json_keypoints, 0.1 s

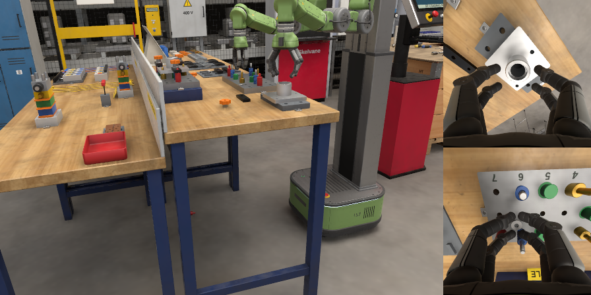R 544 -111 956, 0 0 -100, 1 100 0, 3, tips 19 -10 146, 18 10 147, -18 10 146, -18 -10 147. L 538 388 996, 0 -1 -100, -69 72 0, 56, tips 18 36 146, 18 -36 146, -18 -36 146, -18 36 146. Base. Camera 1121 1596 1225, -24 -90 -37, -96 27 -4
{"right": {"points": [544.1, -111.4, 1076.2, 544.0, -122.9, 956.2, 544.2, -99.8, 956.2], "thumb": [18.6, -9.6, 146.2], "index": [18.4, 9.5, 146.6], "middle": [-18.4, 9.6, 146.4], "ring": [-18.4, -10.2, 146.9]}, "left": {"points": [538.4, 388.4, 1116.1, 511.7, 414.9, 996.1, 564.0, 360.4, 996.2], "thumb": [18.4, 35.8, 146.5], "index": [18.4, -35.8, 146.4], "middle": [-18.4, -35.8, 146.0], "ring": [-18.4, 35.6, 146.1]}, "base": [0.0, 0.0, 0.000]}

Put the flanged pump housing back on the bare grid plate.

{"right": {"points": [544.5, -111.3, 1073.6, 544.5, -122.9, 953.6, 544.7, -99.9, 953.6], "thumb": [18.5, -9.7, 146.3], "index": [18.4, 9.4, 146.8], "middle": [-18.4, 9.4, 146.6], "ring": [-18.4, -10.8, 146.3]}, "left": {"points": [538.2, 390.3, 1116.1, 511.3, 417.3, 996.1, 564.0, 362.5, 996.1], "thumb": [18.4, 36.0, 146.5], "index": [18.4, -36.2, 146.4], "middle": [-18.4, -36.2, 146.1], "ring": [-18.4, 36.0, 146.1]}}
